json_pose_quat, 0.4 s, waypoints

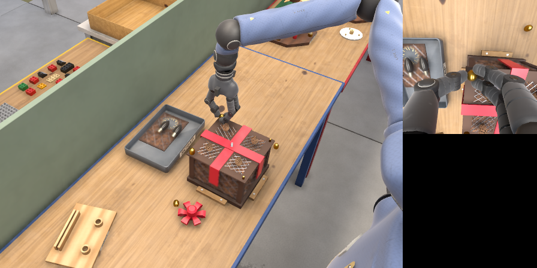R 745 -388 176, 0 0 -100, -99 -10 0, 7, tips 0 -15 176, 15 15 177, -15 14 178. Base. Camera 172 504 1161, 41 -56 -72, -79 -61 2
{"arm": {"position": [0.745, -0.388, 0.176], "rotation": [0.000, -0.742, 0.670, 0.003], "gripper": 0.007, "thumb": [0.000, -0.015, 0.176], "index": [0.015, 0.015, 0.177], "middle": [-0.015, 0.014, 0.178]}, "base": [0.000, 0.000, 0.000]}

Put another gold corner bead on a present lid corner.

{"arm": {"position": [0.745, -0.388, 0.177], "gripper": 0.015, "thumb": [0.000, -0.020, 0.176], "index": [0.015, 0.019, 0.178], "middle": [-0.015, 0.018, 0.178]}}
